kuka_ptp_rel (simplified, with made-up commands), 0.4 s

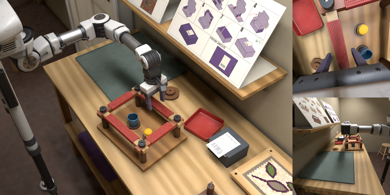R joints -5 91 86 96 90 89 -10, 630 -388 930, 2 -9 -100, -99 -14 -1, 62. Torso joints 637. Base. Camera 49 -1278 2018, 37 61 -70, 83 -55 -4

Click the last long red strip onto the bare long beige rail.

PTP_REL {A1 0.07, A2 0.94, A3 -0.91, A4 -0.19, A5 -0.99, A6 0.81, A7 0.05}
GRIP(70.0)
